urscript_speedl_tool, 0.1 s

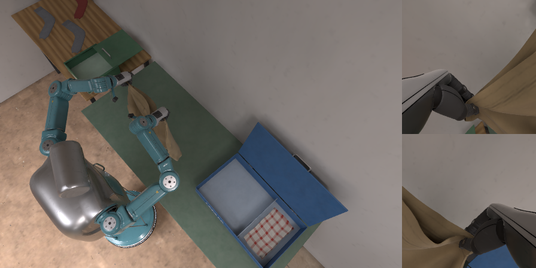R -136 1242 640, 15 96 22, 70 -26 67, 0, tips 15 37 125, 21 51 126, 8 50 125. L -339 1241 848, 4 94 33, -70 26 -67, 0, tips 15 -38 125, 22 -49 125, 4 -46 125. Base. Camera 1827, 4 91 41, 100 -4 0

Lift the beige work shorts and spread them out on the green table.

speedl(in_tool([0.000, 0.000, 0.000, 0.00, 0.00, 0.00]), a=5) # right
rq_move(255) # right
set_thumb([0.000, 0.000, 0.000]) # right
set_index([0.000, 0.000, 0.000]) # right
set_middle([0.000, 0.000, 0.000]) # right
speedl(in_tool([0.000, 0.000, 0.000, 0.00, 0.00, 0.00]), a=5) # left
rq_move(255) # left
set_thumb([0.000, 0.000, 0.000]) # left
set_index([0.000, 0.000, 0.000]) # left
set_middle([0.000, 0.000, 0.000]) # left
set_base([0.095, 0.203, -0.01])
